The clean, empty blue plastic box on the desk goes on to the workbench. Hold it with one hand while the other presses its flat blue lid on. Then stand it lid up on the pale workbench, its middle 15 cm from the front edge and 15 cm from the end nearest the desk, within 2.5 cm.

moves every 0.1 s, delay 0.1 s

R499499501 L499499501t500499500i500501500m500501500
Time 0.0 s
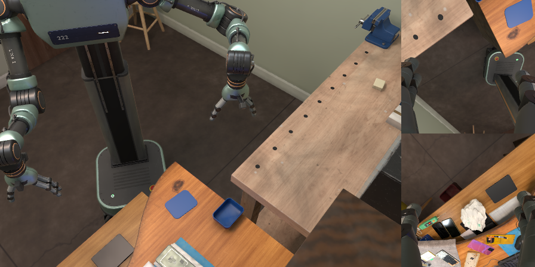C552 R365754388500600500598500520126t500425646i512574647m488574647e349721462 L529729454500600500402500480126t500575645i512426647m488426647e530688531

L499501500500502500500t500491500i500509500m500509500
L498505498500505500500t500488500i500512500m500512500
L497513493500510500500t500489500i500511500m500511500
L495521487500515500500t500491500i500511500m500511500
L490527480499518499500t500493500i500511500m500511500
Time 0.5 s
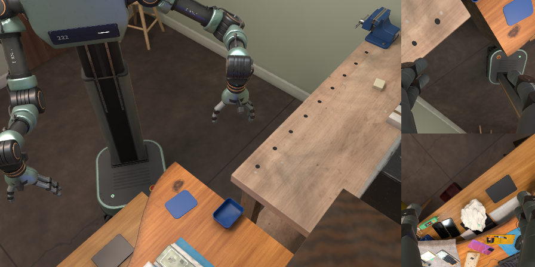C552 R365754389500600500598500520126t500425646i512574647m488574647e349721462 L528737449499600500400499497103t500561646i512441647m488441647e524697527

L483531474499519499500t500494500i500511500m500511500
L475532469500520500500t500494500i500509500m500509500
L470527468500519499500t500494500i500504500m500504500
L466523467500519499500t500493500i500503500m500503500
L464518469500519499500t500501500i500503500m500503500
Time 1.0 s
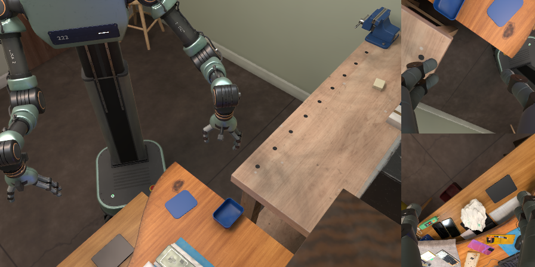C552 R365754388500600500598500520126t500425646i512574647m488574647e349721462 L516751434500600501404500528085t500553646i512451647m488451647e501717508

L459515469499520500500t500490500i500512499m500512499
L458510471499519500500t500497500i500501500m500501500
L457506472499519499500t500492500i500505500m500505500
L457503473500519499500t500501499i500495500m500495500
L459500477500519500500
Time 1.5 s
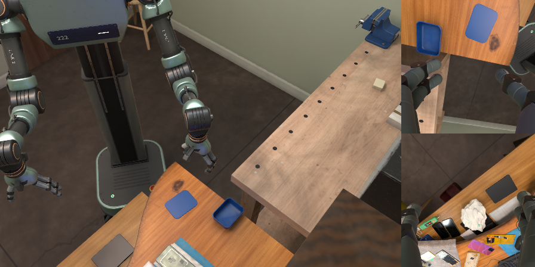C552 R365754388500600500598500520126t500425646i512574647m488574647e349721463 L494757418500600500421500561073t500546646i512456647m488456647e477722492

L465498482499518500500
L475498488499515500500
L484498493500510500500
L491498497500506500500
hold
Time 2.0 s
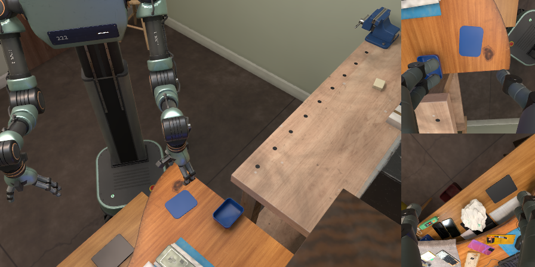C552 R365754388500600500598500520126t500425646i512574647m488574647e349721463 L481756411500600500437500578079t500548645i512453646m488453646e466721486

hold
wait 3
L500498502
hold
L500499502
hold
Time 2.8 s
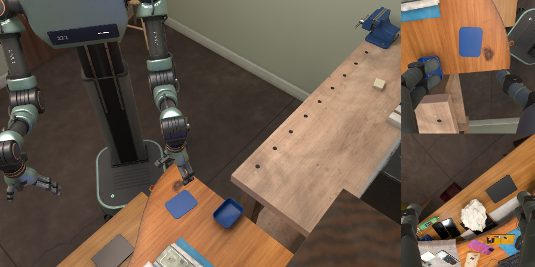C552 R365754388500600500598500520126t500425646i512574647m488574647e349721463 L481756412500600500437500578079t500548645i512453646m488453646e466721486

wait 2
R499502501e500502499 L499502501e500502499
R499507501e500507499 L499507501e500507499
R500513501e500513499 L500512501e501513499
R500517501e500518499 L500516501e501517498
R500521501e500520499 L500521501e501520499
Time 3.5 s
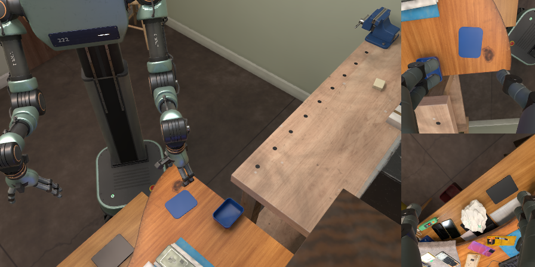C552 R364759388500600500598500520126t500425646i512574647m488574647e349726463 L481761412500600500437500578079t500548645i512453646m488453646e466726486

R500525501e500521500 L500526501e500521500
R500525501e500521500 L499525501e500521500
R500522501e500521499 L499522501e500521499
R500520501e500521499 L500519501e501521499
R500519501e500520499 L500519501e501520499
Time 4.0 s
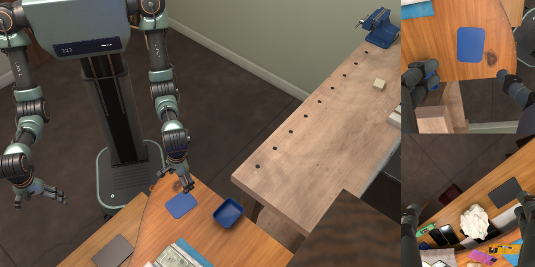C552 R364772388500600500598500520126t500425646i512574647m488574647e349738463 L481774412500600500437500578079t500548645i512453646m488453646e466738487

R500519501e500520499 L500519501e501520499
R500519501e500520499 L500520501e500520499
R500518501e500520498 L500519501e501520498
R500519501e500520498 L500519501e501520498
R500521501e500521499 L500520501e500520499
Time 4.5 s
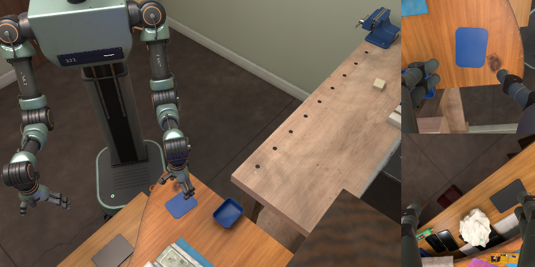C552 R365782388500600500598500520126t500425646i512574647m488574647e349749463 L481784412500600500437500578079t500548645i512453646m488453646e466749487

R499522501e500521499 L499521501e500521499
R499520501e500521499 L499520501e500520499
R500520501e500520499 L500520501e501520499
R500519501e500519499 L500519501e501519499
R500518501e500519498 L500518501e501519499
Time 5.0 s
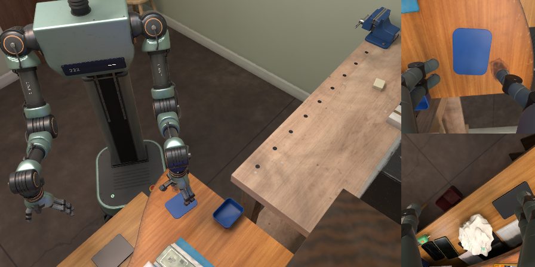C552 R365795388500600500598500520126t500425646i512574647m488574647e349760463 L481797412500600500437500578079t500548645i512453646m488453646e466760487

R500519501e500520499 L499520501e500520499
R500519501e500520499 L500519501e500520498
R500520501e500520499 L500520501e501520499
R499518501e500519498 L500517501e501519498
R500515501e500519497 L500515501e501519498
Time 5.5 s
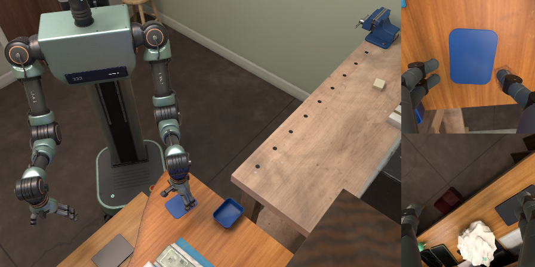C552 R365806389500600500598500520126t500425646i512574647m488574647e349771463 L481808412500600500437500578079t500548645i512453646m488453646e466771487

R500509501e500515497 L500509501e501515497
R500503501 L500504501
hold
L499500501
hold
